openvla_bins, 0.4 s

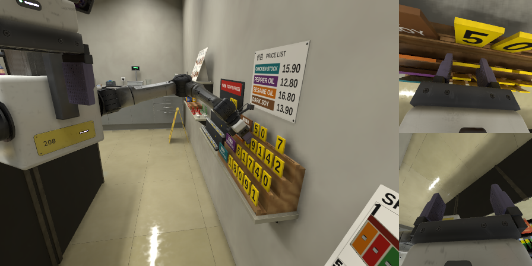R -176 -35 202, -2 95 31, -38 28 -88, 94. L 215 19 855, 64 68 35, 17 31 -93, 50. Base. Camera 454, 2 -95 -31

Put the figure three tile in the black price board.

128 128 128 128 128 128 255 128 129 128 128 128 128 104 128 128 128
